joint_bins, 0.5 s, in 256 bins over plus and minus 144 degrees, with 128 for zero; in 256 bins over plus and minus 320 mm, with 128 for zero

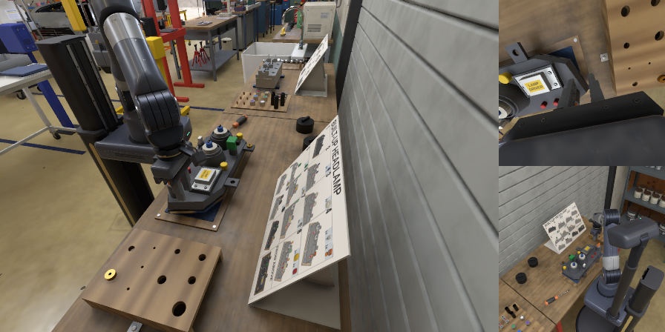R joints 47 36 87 1 57 -45, 376 -328 998, 1 1 -100, -3 -100 -1, 26. Torso joints 561. Base. Camera 649 -701 1417, -20 76 -63, 97 23 -3

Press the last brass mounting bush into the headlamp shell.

141 136 114 128 134 116 71 128 128 128 128
